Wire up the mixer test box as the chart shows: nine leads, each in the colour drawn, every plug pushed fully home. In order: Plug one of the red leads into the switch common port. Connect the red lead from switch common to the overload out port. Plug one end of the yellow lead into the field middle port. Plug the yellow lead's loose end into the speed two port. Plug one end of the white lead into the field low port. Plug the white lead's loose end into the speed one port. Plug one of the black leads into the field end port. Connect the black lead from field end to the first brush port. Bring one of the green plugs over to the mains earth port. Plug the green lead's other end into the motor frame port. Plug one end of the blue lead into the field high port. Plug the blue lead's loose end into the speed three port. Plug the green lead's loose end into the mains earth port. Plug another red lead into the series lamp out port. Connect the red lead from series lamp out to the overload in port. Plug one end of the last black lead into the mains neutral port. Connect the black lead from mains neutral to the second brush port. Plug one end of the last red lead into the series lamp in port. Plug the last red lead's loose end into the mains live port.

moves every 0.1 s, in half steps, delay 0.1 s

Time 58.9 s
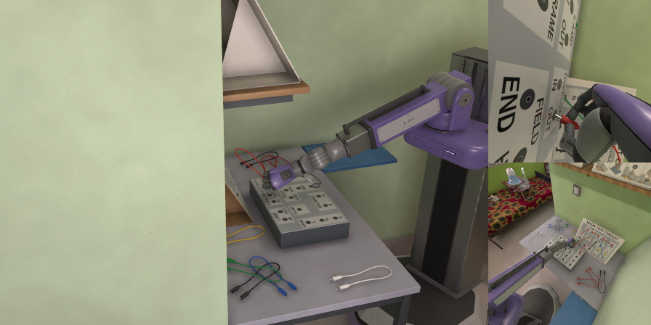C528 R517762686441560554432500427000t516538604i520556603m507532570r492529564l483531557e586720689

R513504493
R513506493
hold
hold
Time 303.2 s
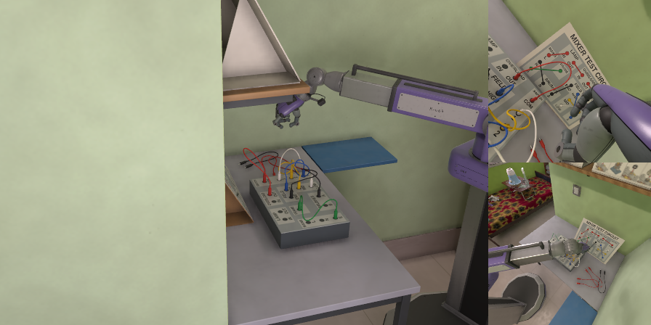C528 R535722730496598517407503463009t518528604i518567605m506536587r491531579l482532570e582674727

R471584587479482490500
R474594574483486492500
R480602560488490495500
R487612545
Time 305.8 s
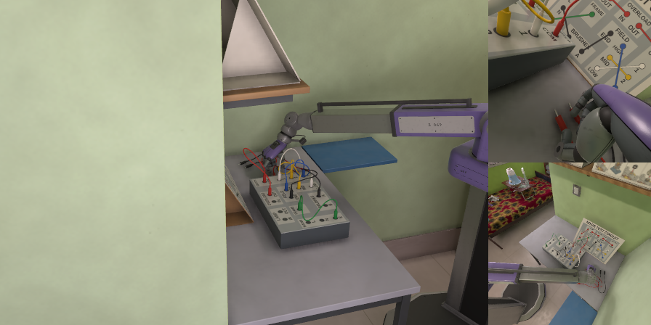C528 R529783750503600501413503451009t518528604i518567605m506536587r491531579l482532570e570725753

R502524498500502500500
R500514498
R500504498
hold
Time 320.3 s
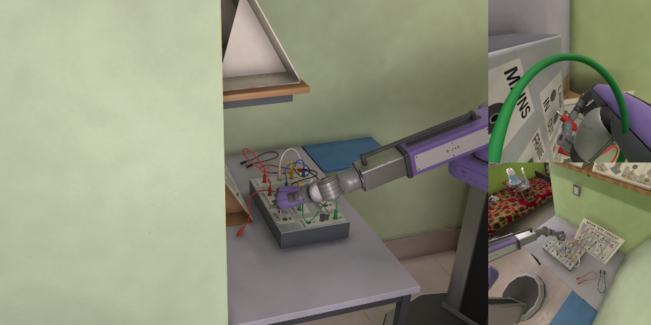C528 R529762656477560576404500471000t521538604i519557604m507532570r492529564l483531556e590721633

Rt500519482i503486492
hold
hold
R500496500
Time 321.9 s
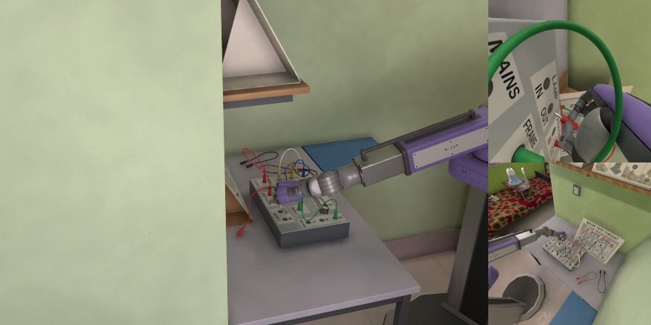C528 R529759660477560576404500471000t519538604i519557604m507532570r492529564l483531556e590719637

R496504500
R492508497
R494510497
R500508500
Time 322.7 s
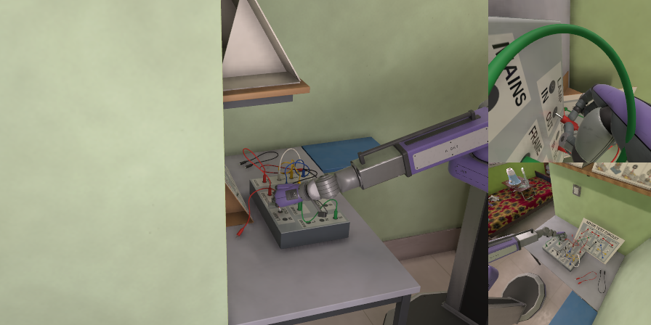C528 R528762660477560576404500471000t518538604i519557604m507532570r492529564l483531556e589721636

R503502492
R503502490i503485490
R505502492
R505500492
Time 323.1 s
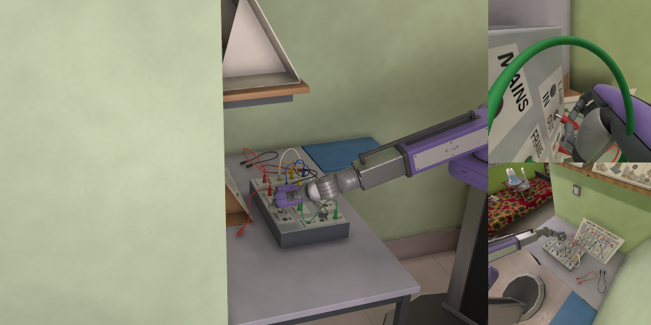C528 R528762658477560576404500471000t518540603i519558605m507532570r492529564l483531556e589721635

R505502492t502519483i503482488
R505502490
R505504490
R505504492t503518485
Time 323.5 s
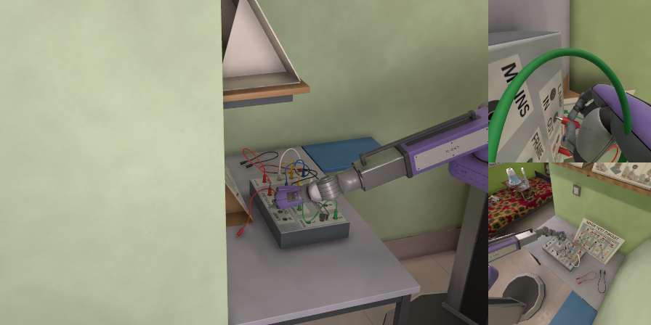C528 R529762656477560576404500471000t516540602i519559606m507532570r492529564l483531556e590721634

hold
hold
Rt504517486i504480486
hold
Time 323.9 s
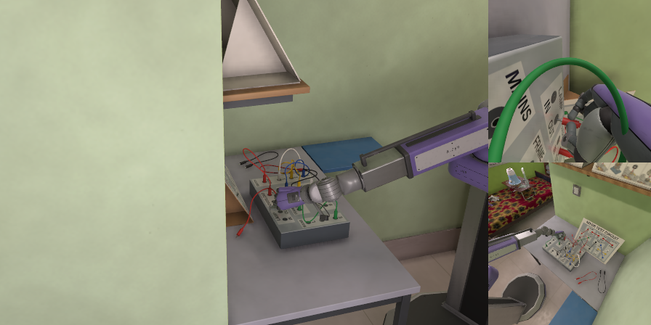C528 R529762656477560576404500471000t516540602i519559606m507532570r492529564l483531556e590721633

hold
R504504500
R504506500
R506508499
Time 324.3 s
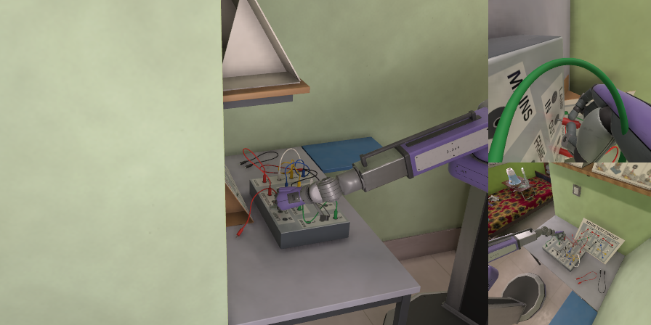C528 R529762656476560576404500471000t516540602i518559606m507532570r492529564l483531556e590722633

R506510501
R506510501
R504508500t504517487i505480485
hold
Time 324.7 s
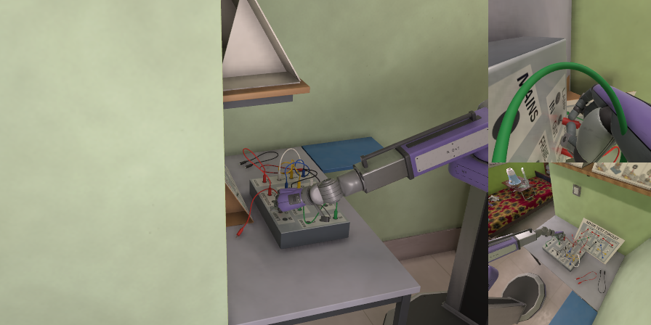C528 R530764655476560576404499471000t516540602i518559606m507532570r492529564l483531556e591723633

R504506502
hold
hold
hold
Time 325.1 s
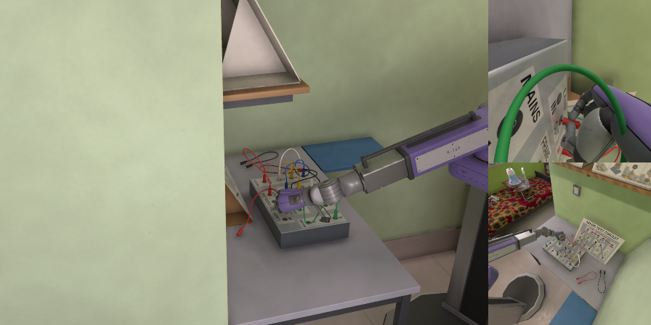C528 R530764655476560576404499471000t516539602i518559606m507532570r492529564l483531556e591723633

Rt504517488
R502502502t502510494i502488492
R502500502t500501499i500499499r500500499
R502498504t500499500i500501500r500500501
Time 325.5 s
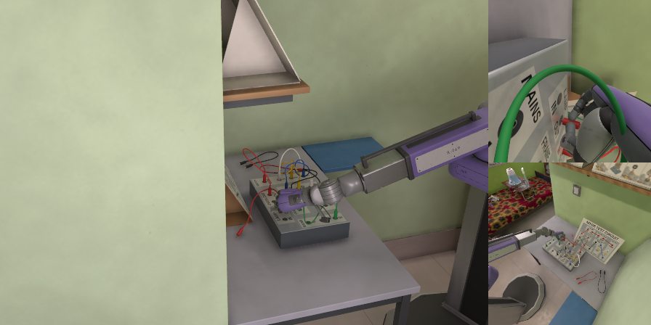C528 R530764655477560576404500471000t516539603i518559606m507532570r492529564l483531556e591723633

Rr499500500
Rt500499500i500501501r500500499
R498496504t500498500i500501501r500500499
R495496506t500495501i499505501
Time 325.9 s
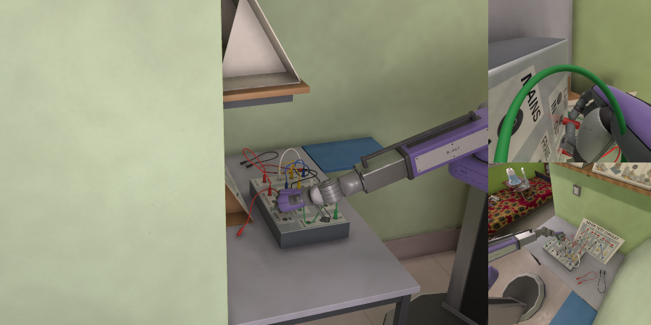C528 R530764655477560576404500471000t516538602i519560606m507532570r492529564l483531556e591722633

R495496508t501493502i499507500m500501508r500500503l500500506
R497496508i499506499m500501511r499501510l500500505
R497494506t501497500i500501498m500502511l500501509
R498496504t500499500i500498499l500500504
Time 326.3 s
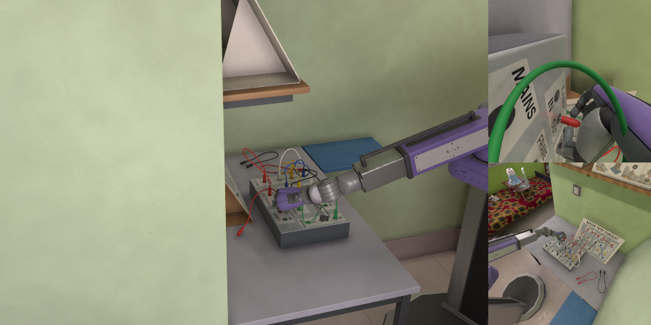C528 R529763657477560576404500471004t518531604i518567605m507534581r492529573l483531564e590722634

R498498502m500503505r499503507l499501507
Rt500501500m500502505l500501506
Rt500505500i500496499r500501503
Rt500504500i501495499
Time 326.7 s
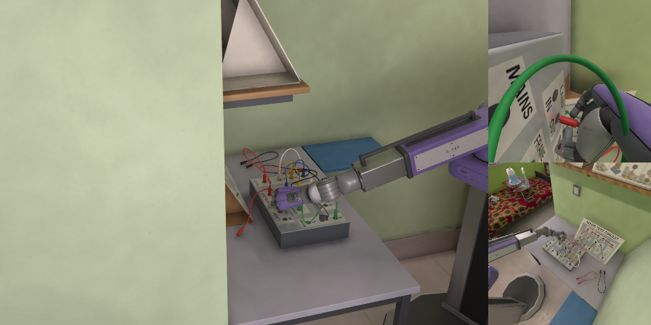C528 R529763657477560576404500471003t517532604i518564605m507535585r491532579l482532570e589722634

Rt500503500i501495499
Ri501495499
Rt500501500i500499500
Rt500502500
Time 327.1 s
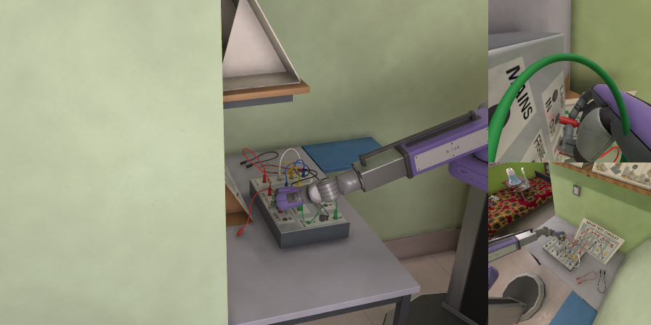C528 R529763657477560576404500471000t517536604i519561605m507536586r491531578l482532570e589722634

Ri500501500
Rt501501499i501496498m500501500r500500499
Rt501503498i501493497m500499497r500499496l500500498
Rt500505497i501492496m500498496l501499496
Rt500506497i501493496m500498496r500499496
Ri501493496m500498496r500499496l502500496
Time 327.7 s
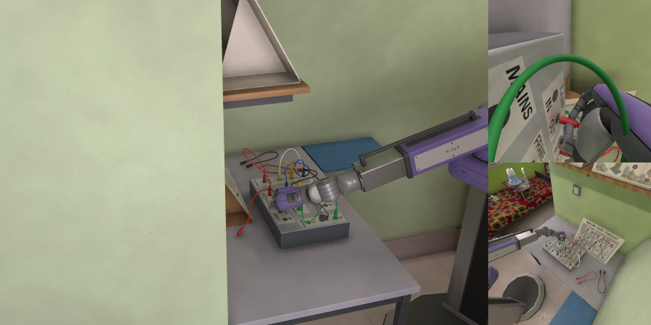C528 R528763657477560576404500471000t518537603i519558604m507534583r491530575l483531567e589722634

Rm500499496r500499496l502500496
Rm500499496r500499496l501500496
Rm500499496r500499496l500499496
Rt501506497m500499496r500499496l500499496
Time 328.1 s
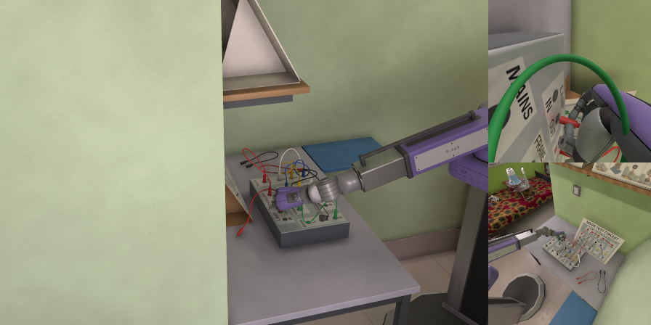C528 R529763657477560576404500471000t518537604i519558604m507532575r492528568l483530558e589722634

Rm500499496r500499496l500500497
Rm500499496r500499496
hold
Rt501510495i502489494m500501498r500501498
R502502498t502516490i504484489l501500501
R502506498t502518489i504483488m500501499r500501498
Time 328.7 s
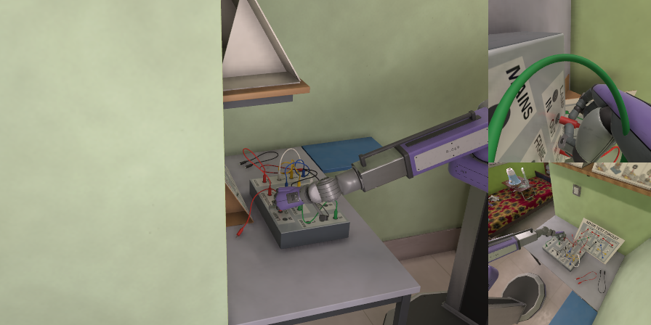C528 R529763657477560576404500471000t517537604i519557603m507532572r492528566l483531557e589722634

R502508498t503518488m500500499r500500497l501500500
R500510500
R500512500m500500499
R500514502
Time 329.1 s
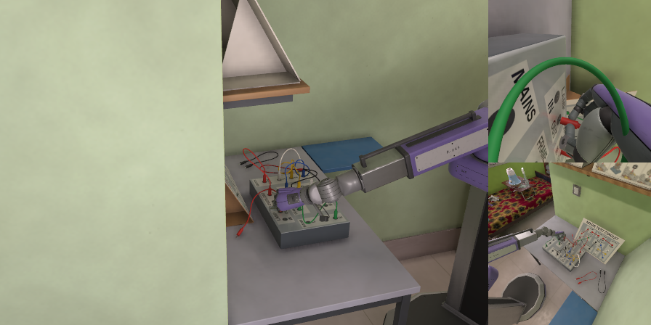C528 R529763656477560576404500471000t516537604i519556602m507532571r492528565l484531557e589723633

R500516502
R500516502
R500510502
hold
hold
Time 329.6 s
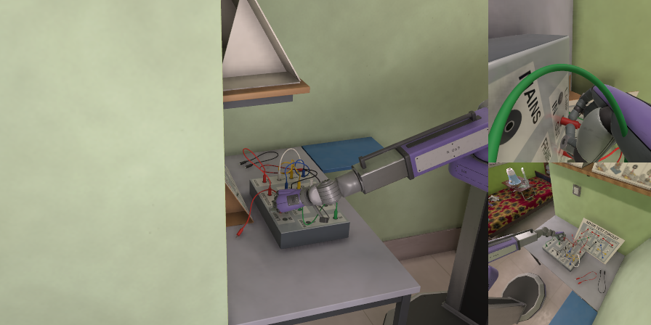C528 R529765656477560576404500471000t516537604i519557603m507533570r492528565l484531557e589724633

R500506502t504516490i503486490m500500501
R500504502t503508495i501494496m500501507r500500503l500500502
R500502502t502497500i499506501m500500510r499502509l500501508
R500500500t501492501i498510503m499503513l499502513
R505488486t501491502i498511503r499501506
R509472471t501492502i499507502m499503506r500502505l499501506
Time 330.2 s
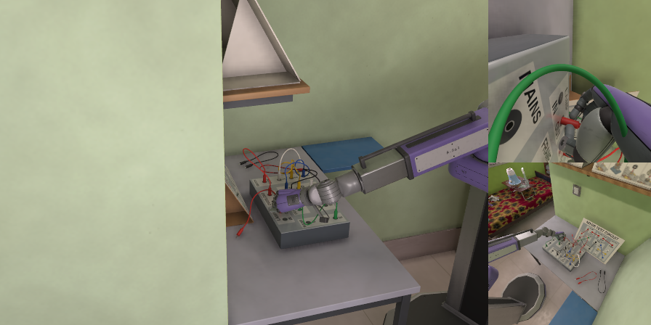C528 R529764655477560576404500471005t517531605i518566605m506535584r491530575l483532567e590723632

R515456455t501497499i500502500r500502504l500500504
R515448449r500501502l500500502
R513448457496500500500t500501499i500499500
R507454473490498497500r500499499
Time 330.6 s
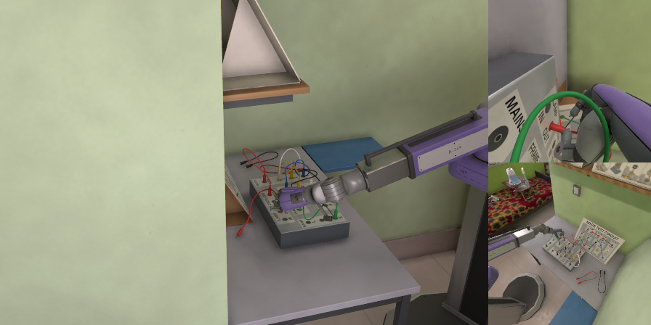C528 R532756647477560576404500471010t518527604i518568605m506536586r491532579l482532570e593715625

R500454484481496494500
R493454487469494489500r500500499
R485460492459492486500
R480468498453492485500
